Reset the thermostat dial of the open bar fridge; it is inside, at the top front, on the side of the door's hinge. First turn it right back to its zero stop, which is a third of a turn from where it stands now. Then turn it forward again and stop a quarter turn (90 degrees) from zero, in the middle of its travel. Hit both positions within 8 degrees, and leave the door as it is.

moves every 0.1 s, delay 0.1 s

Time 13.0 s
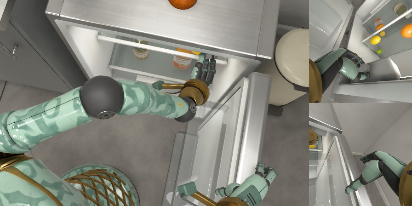C576 R548659248505598518587487547080t513490603i518589604m503590605e509597180 L540689325524503597455412514022t513482604i518447605m503448605e482627282

L497500498t500501500i500499500m500499500
L498500497t500502500i500498500m500498500
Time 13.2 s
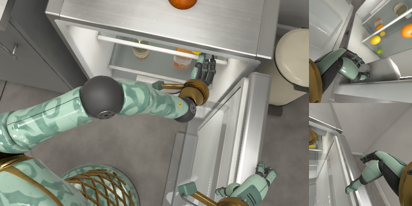C576 R548659248505598518587487547080t513490603i518589604m503590605e509597180 L540689325524503597455412514023t513482604i518446606m503448605e482627282

L498500497t500503500i500497500m500497500
L497500497t500503500i500496500m500496500
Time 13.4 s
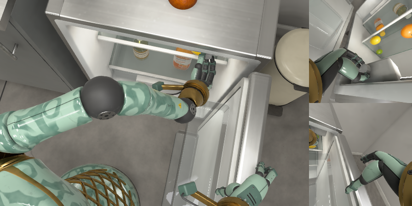C576 R548659248505598518587487547080t513490603i518589604m503590605e509597180 L539689324524503597455412514026t513484604i518445606m503447605e482627282

L497500494t500503500i500494500m500492500
L496499490t500501500i500495500m500493500
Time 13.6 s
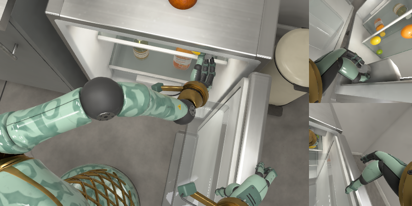C576 R548659248505598518587487547080t513490603i518589604m503590605e509597180 L539689324524503597455412514030t513486604i518442606m503444605e482627282

L494497481t500508500i500488500m500487500e500497498
L492493473t500508500i500488500m500487500e498495501
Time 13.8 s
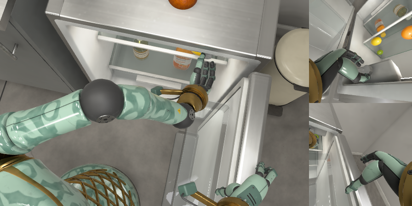C576 R548659248505598518587487547080t513490603i518589604m503590605e509597180 L539689321524503597455412514036t513487604i518438606m503439605e482626280

L492488471e497493500
L493484473e497490495
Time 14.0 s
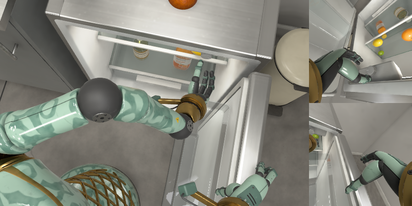C576 R548659248505598518587487547080t513490603i518589604m503590605e509596180 L537687314524503597455412514050t513493605i518430606m503430605e481624280

L493480476
L494479479e495487495
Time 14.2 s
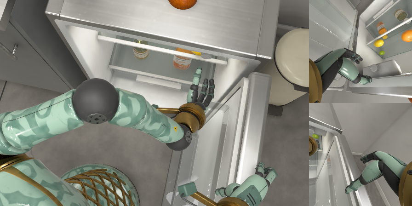C576 R548659248505598518587487547080t513490603i518589604m503590605e509596180 L535682307524503597455412514054t513494604i518428606m503427605e480620278

L495481484e495492502
L496485490e496495502
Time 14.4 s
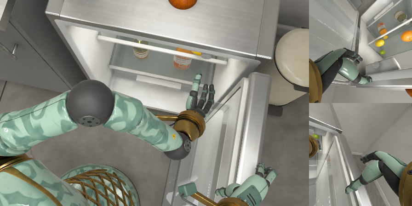C576 R548659248505598518587487547080t513490603i518589604m503590605e509596180 L535678303524503597455412514055t513494604i518428606m503427605e479617278

L498492496
hold
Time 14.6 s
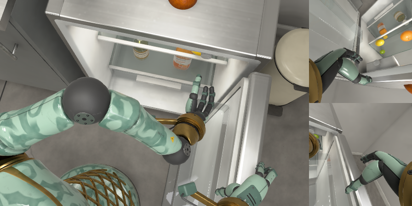C576 R548659248505598518587487547080t513490603i518589604m503590605e509597180 L534676302524504597455412514055t513494604i518428606m503427605e478616278

hold
L498500500
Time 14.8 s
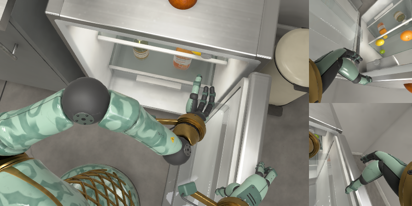C576 R548659248505598518587487547080t513490603i518589604m503590605e509597180 L534676302524503597455412514055t513494604i518428606m503427605e478616278

hold
hold
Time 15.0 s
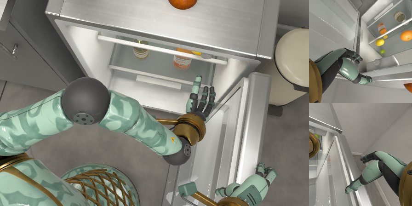C576 R548659248505598518587487547080t513490603i518589604m503590605e509597180 L534676302524503597455412514055t513494604i518428606m503427605e478616278

hold
hold
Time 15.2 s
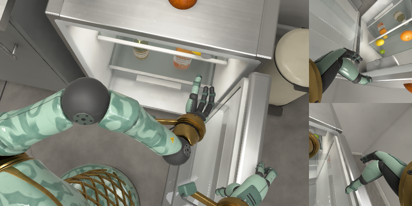C576 R548659248505598518587487547080t513490603i518589604m503590605e509597180 L534676302524503597455412514055t513494604i518428606m503427605e478616278

hold
hold
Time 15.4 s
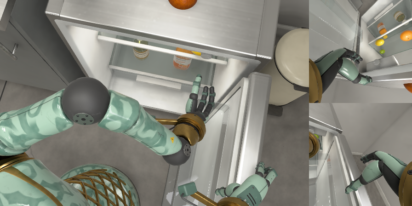C576 R548659248505598518587487547080t513490603i518589604m503590605e509597180 L534676302524503597455412514055t513494604i518428606m503427605e478616278

done
